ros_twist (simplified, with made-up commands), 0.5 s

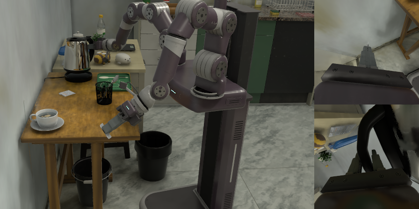R 347 -789 902, 62 -73 -27, 78 57 25, 31. L 467 257 913, 78 -11 -61, -52 -67 -54, 0. Base. Camera 696 1346 1512, -32 -85 -41, -94 33 4

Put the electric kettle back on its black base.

right_twist: {linear: {x: -0.004, y: -0.003, z: -0.049}, angular: {x: -0.12, y: 0.14, z: 0.06}}
right_gripper: {position: 0.000}
left_twist: {linear: {x: 0.000, y: 0.000, z: 0.000}, angular: {x: 0.00, y: 0.00, z: 0.00}}
left_gripper: {position: 0.000}
cmd_vel: {linear: {x: 0.000, y: 0.000}, angular: {z: 0.000}}
